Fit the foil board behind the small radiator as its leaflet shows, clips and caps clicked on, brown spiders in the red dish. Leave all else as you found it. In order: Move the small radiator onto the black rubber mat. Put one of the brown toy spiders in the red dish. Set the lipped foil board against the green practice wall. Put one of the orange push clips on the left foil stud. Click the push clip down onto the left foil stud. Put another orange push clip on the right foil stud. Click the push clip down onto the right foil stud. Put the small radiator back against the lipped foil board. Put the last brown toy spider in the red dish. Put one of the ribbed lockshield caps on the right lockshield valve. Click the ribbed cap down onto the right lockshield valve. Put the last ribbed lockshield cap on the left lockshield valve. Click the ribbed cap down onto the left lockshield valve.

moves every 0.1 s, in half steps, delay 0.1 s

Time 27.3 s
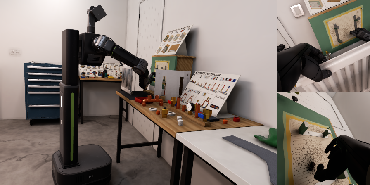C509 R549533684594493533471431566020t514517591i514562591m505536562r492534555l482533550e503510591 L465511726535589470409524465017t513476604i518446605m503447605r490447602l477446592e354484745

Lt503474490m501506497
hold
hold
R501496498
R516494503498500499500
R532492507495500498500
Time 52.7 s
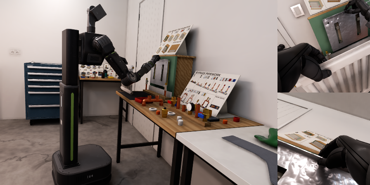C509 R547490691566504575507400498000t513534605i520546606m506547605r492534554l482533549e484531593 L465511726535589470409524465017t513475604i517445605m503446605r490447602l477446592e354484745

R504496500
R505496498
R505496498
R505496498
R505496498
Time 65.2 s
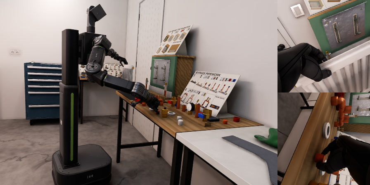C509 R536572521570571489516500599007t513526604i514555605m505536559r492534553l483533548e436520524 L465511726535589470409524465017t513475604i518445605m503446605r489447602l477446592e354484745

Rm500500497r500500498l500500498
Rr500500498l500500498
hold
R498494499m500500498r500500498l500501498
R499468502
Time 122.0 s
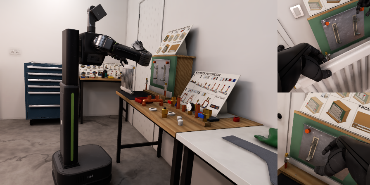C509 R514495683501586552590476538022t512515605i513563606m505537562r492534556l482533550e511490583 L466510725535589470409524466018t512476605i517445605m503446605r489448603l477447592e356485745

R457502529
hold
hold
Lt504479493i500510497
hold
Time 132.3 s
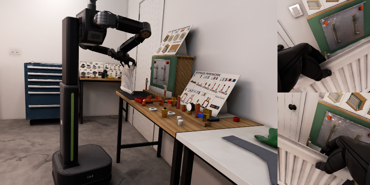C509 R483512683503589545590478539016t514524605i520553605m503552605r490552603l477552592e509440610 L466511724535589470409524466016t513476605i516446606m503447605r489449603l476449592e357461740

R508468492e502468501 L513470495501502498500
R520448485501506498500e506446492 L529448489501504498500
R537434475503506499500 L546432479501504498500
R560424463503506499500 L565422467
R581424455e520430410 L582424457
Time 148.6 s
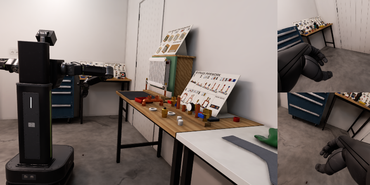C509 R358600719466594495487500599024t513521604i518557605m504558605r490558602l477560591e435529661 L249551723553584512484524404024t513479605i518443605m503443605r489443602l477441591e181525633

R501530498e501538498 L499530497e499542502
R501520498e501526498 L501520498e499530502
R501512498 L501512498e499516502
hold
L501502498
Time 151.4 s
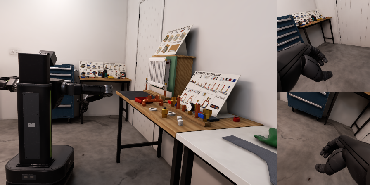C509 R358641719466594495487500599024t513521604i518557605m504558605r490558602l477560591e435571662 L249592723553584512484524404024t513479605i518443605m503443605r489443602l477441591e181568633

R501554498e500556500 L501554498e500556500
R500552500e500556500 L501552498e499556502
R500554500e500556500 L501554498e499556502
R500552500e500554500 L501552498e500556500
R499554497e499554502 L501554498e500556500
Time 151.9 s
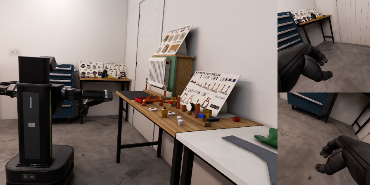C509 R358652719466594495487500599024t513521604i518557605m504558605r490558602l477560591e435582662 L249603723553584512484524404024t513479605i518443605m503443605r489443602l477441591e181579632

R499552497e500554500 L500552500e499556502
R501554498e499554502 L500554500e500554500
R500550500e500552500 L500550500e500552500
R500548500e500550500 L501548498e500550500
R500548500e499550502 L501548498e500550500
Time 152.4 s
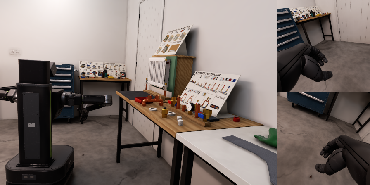C509 R358663719466594495487500599024t513521604i518557605m504558605r490558602l477560591e435593662 L249615723553584512484524404024t513479605i518443605m503443605r489443602l477441591e181590633

R501548498e500548500 L499546497e500550500
R501550498e500550500 L499550497e500552500
R501552498e500552500 L501550498e500554500
R500552500e500554500 L501552498e499556502
R500554500e499556502 L500554500e499556502
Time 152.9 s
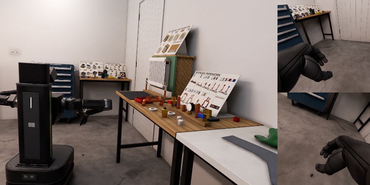C509 R358674719466594495487500599024t513521604i518557605m504558605r490558602l477560591e435604661 L249625723553584512484524404024t513479605i518443605m503443605r489443602l477441591e181600632

R500552500e500554500 L500552500e499556502
R500552500e500552500 L500552500e499554502
R501548498e500550500 L501548498e500552500
R501542498e501548498 L501542498e500552500
R501532498e502542496 L501532498e499548502
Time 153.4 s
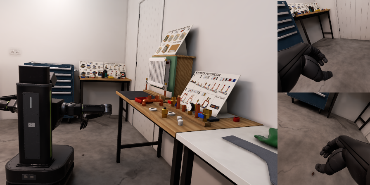C509 R358685719466594495487500599024t513521604i518557605m504558605r490558602l477560591e435615661 L249636723553584512484524404024t513479605i518443605m503443605r489443602l477441591e181611633

R500522500e501532498 L501522498e499536502
L500512500
R498506499 L500506500
hold
hold
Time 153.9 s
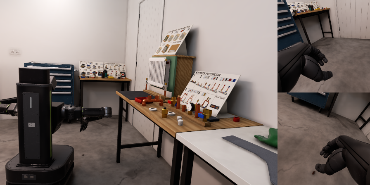C509 R358688719466594495487500599024t513521604i518557605m504558605r490558602l477560591e435619661 L249639723553584512484524404024t513479605i518443605m503443605r489443602l477441591e181616633

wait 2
Rt500499501i500503501m500498499
Rt500491502i499512502m500489493r500494497l501498500
Rt500480501i497522501m501480477r501481485l503485494
Rt500474499i495526498m501483467r502476467l506474479
Rt500478497i496519496m501491469r502485462l505477465
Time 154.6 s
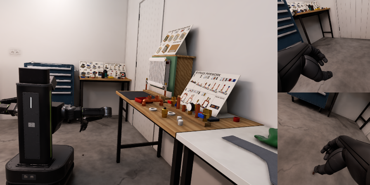C509 R358689719466594495487500599038t512507606i516575607m504541588r490543592l479549588e435619661 L249640723553584512484524404024t513479605i518443605m503443605r489443602l477441591e181616633

Rm501500483r501495474l502490468
Rm500500492r500500490l500499483
Ri500501500m500500497l500501494
Rr500501496l500501497
Rr500500498l500500498
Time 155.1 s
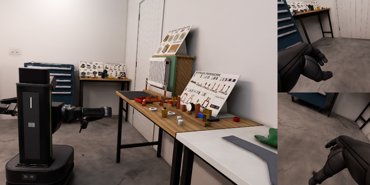C509 R358689719466594495487500599061t512490603i513589604m505537563r492533559l482533552e435619661 L249640723553584512484524404024t513479605i518443605m503443605r489443602l477441591e181616633

Rt500504501i500499500r500501498l500500499
R502528505501500498500t500509500i500494502
R504566515502502496500t500512496i500489497
R505602524502502495500t500513488i500485490
R505616528502502495500t500511488i500488487
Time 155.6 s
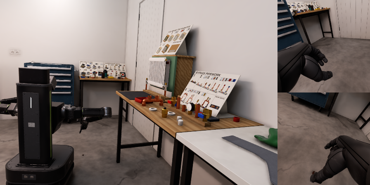C509 R358695720467594496487500599043t512501602i513578604m505537563r492534556l482533550e433621665 L249640723553584512484524404024t513479605i518443605m503443605r489443602l477441591e181616633

R505622528502502495500t501510491i501491490
R505622528503502493500t501510496i501490496e462560551
R505624528503504493500t500502500i500498501m500500499r500500499
R507624529503504493500t500501500i500499500
R507624529503504493500t500501499i500497498
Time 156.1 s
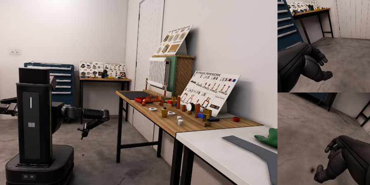C509 R359720727471596498489499599024t513514591i513565593m505537562r492534556l482533550e426634675 L249640723553584512484524404024t513479605i518443605m503443605r489443602l477441591e181616633

R507622529503502493500t501510497i502487495m500500498r500500498l500500498
R505622528503502493500t501517494i503482492m500500497r500500497e444582523
R505622528503504493500t500500501i499502501m500500501r500500501l500500501e439584519
R505624528503504493500t500494502i498509504m500500502r500500502e433588512
R507622529503504493500l500500501e429590504
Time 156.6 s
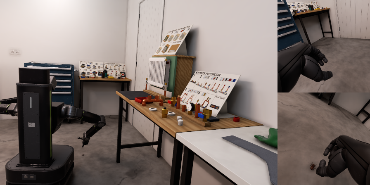C509 R360746733476597499490498599010t514523589i515555589m505537561r492534554l482533549e414651680 L249640723553584512484524404024t513479605i518443605m503443605r489443602l477441591e181616633

R506594522503502493500m500500501
R503556512502502495500
hold
hold
hold
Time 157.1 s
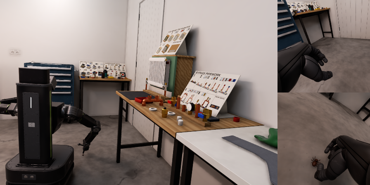C509 R361761736479598500491498600019t514518591i514562592m505537562r492534555l482533550e406661680 L249640723553584512484524404024t513479605i518443605m503443605r489443602l477441591e181616633

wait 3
R501498503
R500500504
hold
hold
R500498500
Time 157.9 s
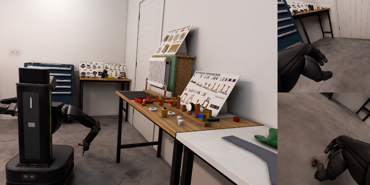C509 R361761737479598501491497600019t514518591i514562592m505537562r492534555l482533550e406661680 L249640723553584512484524404024t513479605i518443605m503443605r489443602l477441591e181616633

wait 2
R494520499500504500500
R490542498500508500500
R488552497500510500500
R489550495500508500500
R493540497502506501500
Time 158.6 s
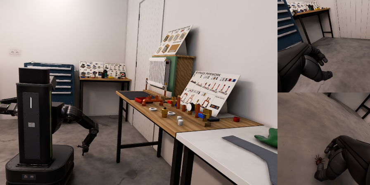C509 R360768736479598501496498600019t514517591i514562592m505537562r492534555l482533550e401667678 L249640723553584512484524404024t513479605i518443605m503443605r489443602l477441591e181616633

R496532498
hold
R500508500
hold
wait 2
Rt500504501i501495500
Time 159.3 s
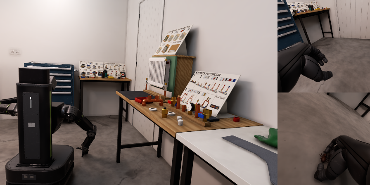C509 R359771736479598502497497600019t514517590i514562592m505537562r492534555l482533550e398670677 L249640723553584512484524404024t513479605i518443605m503443605r489443602l477441591e181616633

L501498498
Ri501495500
Ri500495500
Rt500504501i500495500
Ri500495500
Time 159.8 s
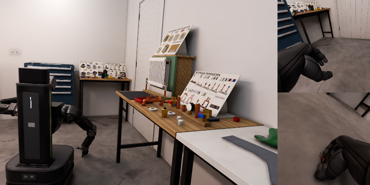C509 R359771736479598502497498600014t514519590i515554592m505537562r492534555l482533550e398670677 L249640723553584512484524404024t513479605i518443605m503443605r489443602l477441591e181616633

Rt500505501i501495500
Rt500504501
Rt499502500i500498499m500500499r500500499
Rt499502499i500498498m500500498r500500498l501500498
Rm500500497r500500497
Rm500500497l501500498
Rr500500498
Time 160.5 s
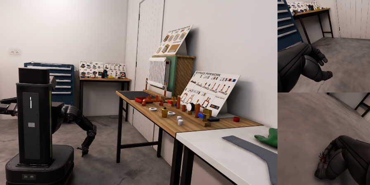C509 R359772736479598502497498600011t515520590i515552591m505537559r492534553l483533548e398670677 L249640723553584512484524404024t513479605i518443605m503443605r489443602l477441591e181616633

hold
Rm500500499r500501499l500501499
hold
R499502502
R499496502
R499488502
R499480502
R500470500
R500458500
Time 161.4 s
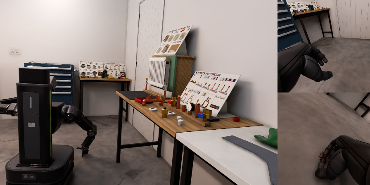C509 R359770736479598502497497600011t514521590i515552592m505537558r492534552l482534547e400669677 L249640723553584512484524404024t513479605i518443605m503443605r489443602l477441591e181616633

R500442500e537452521
R504426495501494498500
R509414489502488495500
R518414479507478488500
R524418471513470486500
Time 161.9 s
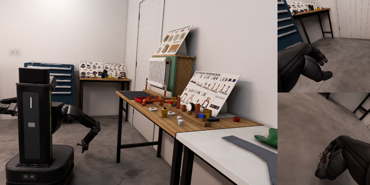C509 R360756736481598503494496600011t514521590i515552592m505537558r492534552l482534547e410657680 L249640723553584512484524404024t513479605i518443605m503443605r489443602l477441591e181616633

R530428467514464482500
R533434464517462481500e556444477
R533438464518460479500
R534440462516460479500
R534440462516460479500
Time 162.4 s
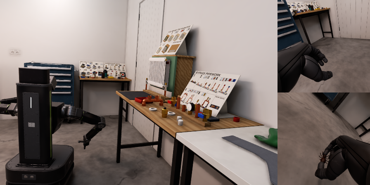C509 R367742729493599511468487594011t514521590i515552592m505537558r492534552l482534547e422645675 L249640723553584512484524404024t513479605i518443605m503443605r489443602l477441591e181616633

R534440462515460480500
R533440464517460481500
R533440464518460479500
R534440462518460479500
R536440463516460479500
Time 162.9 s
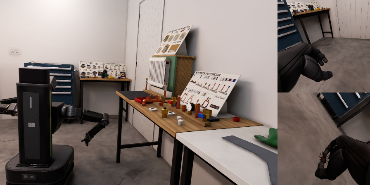C509 R374729722503597523441483579011t514521590i515552592m505537558r492534552l482534547e431635665 L249640723553584512484524404024t513479605i518443605m503443605r489443602l477441591e181616633

R534440462516460479500
R534442462516460479500
R534442462517460481500
R536442463517460481500
R536442463516460479500
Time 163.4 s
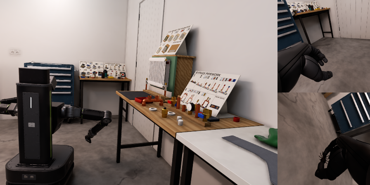C509 R381717715509593536419486557011t514521590i515552592m505537558r492534552l482534547e438625651 L249640723553584512484524404024t513479605i518443605m503443605r489443602l477441591e181616633

R534442462516460479500
R530446465514464482500
R529448469515466485500
R530450472514466482500
R533446471515464480500
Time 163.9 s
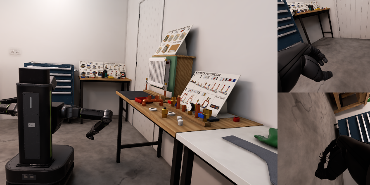C509 R388705708510587549406493532011t514521590i515552592m505537558r492534552l482534547e440617636 L249640723553584512484524404024t513479605i518443605m503443605r489443602l477441591e181616633

R527452473514466482500e496424489
R516468483e497450492
R508484492
R503496499501496498500
hold
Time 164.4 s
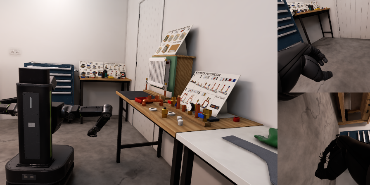C509 R392698704509582556401500515011t514521590i515552592m505537558r492534552l482534547e440607635 L249640723553584512484524404024t513479605i518443605m503443605r489443602l477441591e181616633

hold
hold
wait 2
R501496498 L500496500
R501490498e501494498 L500490500e500490500
R500482500e501486498 L500482500e500482500
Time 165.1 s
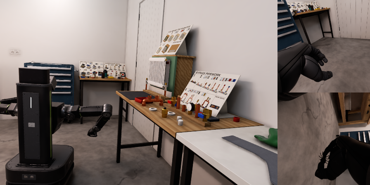C509 R392698704508582556401500515011t514521590i515552592m505537558r492534552l482534547e440607635 L249639723553584512484524404024t513479605i518443605m503443605r489443602l477441591e181616633

R500474500e501476498 L499474497e500470500
R500466500e500468500 L499468497e501464498
R500458500e500458500 L499458497e500458500
R500450500e500450500 L500450500e500454500
R501442498e500444500 L500442500e499450502
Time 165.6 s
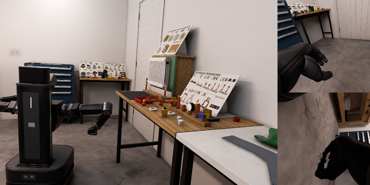C509 R392691704508582556401500515011t514521590i515552592m505537558r492534552l482534547e440600635 L249633723553584512484524404024t513479605i518443605m503443605r489443602l477441591e181608633

R501436498e498436499 L500434500e501448503
R498436499e498438499 L501436498e499446502
R498440499e500440500 L501438498e500446500
R500444500e500446500 L501444498e500446500
R501446498e500446500 L500446500e500446500
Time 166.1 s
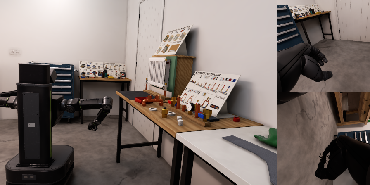C509 R392679704508582556401500515011t514521590i515552592m505537558r492534552l482534547e439587635 L249621723553584512484524404024t513479605i518443605m503443605r489443602l477441591e181597633

R500442500e500444500 L498444499e500444500
R500444500e500446500 L498446499e500444500
R500444500e500446500 L499444497e500444500
R501444498e500446500 L501444498e500446500
R501446498e500446500 L501444498e500446500
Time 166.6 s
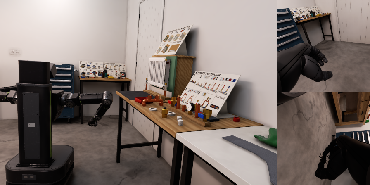C509 R392667704508582556401500515011t514521590i515552592m505537558r492534552l482534547e440576635 L249609723553584512484524404024t513479605i518443605m503443605r489443602l477441591e181586633

R501446498e500448500 L500446500e500446500
R500446500e500446500 L500444500e500446500
R498444499e500446500 L500446500e500446500
R498442499e500444500 L499442497e500446500
R498446499e500448500 L499448497e500448500
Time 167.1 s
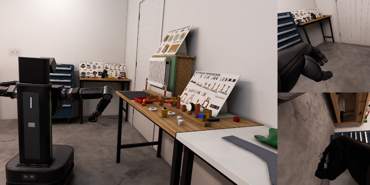C509 R392656704508582556401500515011t514521590i515552592m505537558r492534552l482534547e439564634 L249598723553584512484524404024t513479605i518443605m503443605r489443602l477441591e181575633

R501448498e500448500 L499448497e500448500
R501450498e500450500 L501450498e500448500
R501448498e500448500 L501448498e500448500
R500448500e500448500 L501446498e500448500
R500448500e499448502 L500446500e500448500
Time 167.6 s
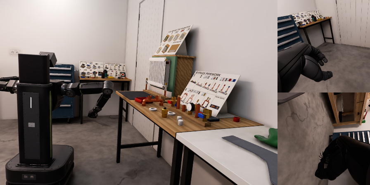C509 R392645704508582556401500515011t514521590i515552592m505537558r492534552l482534547e440554634 L249587723553584512484524404024t513479605i518443605m503443605r489443602l477441591e181564633

R500444500e500444500 L500444500e500446500
R500440500e500442500 L500442500e500444500
R501438498e500440500 L499440497e500442500
R499442497e500444500 L499442497e500444500
R499448497e500448500 L499446497e500446500
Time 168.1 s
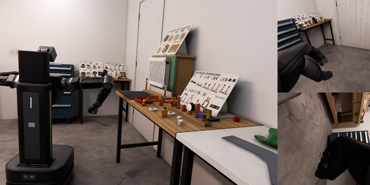C509 R392634704508582556401500515011t514521590i515552592m505537558r492534552l482534547e439542634 L249576723553584512484524404024t513479605i518443605m503443605r489443602l477441591e181552633

R500448500e500448500 L501446498e500448500
R500446500e500446500 L501446498e500448500
R500446500e500448500 L501448498e500448500
R499448497e500448500 L499448497e500448500
R501448498e500450500 L498448499e500450500
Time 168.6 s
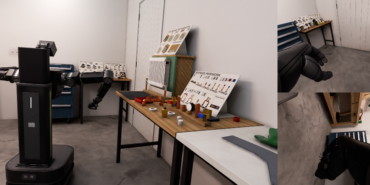C509 R392623704508582556401500515011t514521590i515552592m505537558r492534552l482534547e439531635 L249565723553584512484524404024t513479605i518443605m503443605r489443602l477441591e181541633

R501450498e500450500 L500448500e500450500
R501448498e500448500 L501448498e500448500
R498448499e500448500 L501448498e500448500
R498446499e500448500 L499446497e500448500
R498446499e500448500 L499446497e500450500
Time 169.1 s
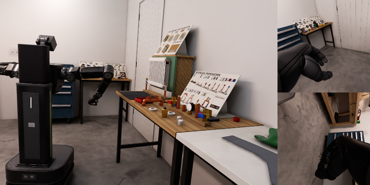C509 R392612704508582556401500515011t514521590i515552592m505537558r492534552l482534547e440521635 L249554723553584512484524404024t513479605i518443605m503443605r489443602l477441591e181531633

R501450498e500450500 L499450497e500450500
R501450498e500452500 L501450498e500450500
R501454498e502454501 L501454498e500448500
R501458498e502458501 L501458498e500448500
R501466498e501466503 L501466498e500456500
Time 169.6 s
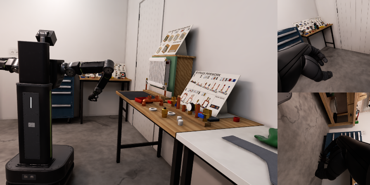C509 R392602704508582556401500515011t514521590i515552592m505537558r492534552l482534547e440511635 L249544723553584512484524404024t513479605i518443605m503443605r489443602l477441591e181520633

R500474500e502476501 L500474500e500470500
R498484499e500484500 L500482500e500482500
Re500492500 Le500492500
L499494497
R501496498
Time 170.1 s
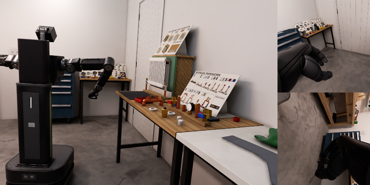C509 R392598704508582556401500515011t514521590i515552592m505537558r492534552l482534547e440508635 L249540723553584512484524404024t513479605i518443605m503443605r489443602l477441591e181516633

hold
hold
hold
L501496498
R501490498e500490500 L501488498e500492500
R501476498e500478500 L501476498e500480500
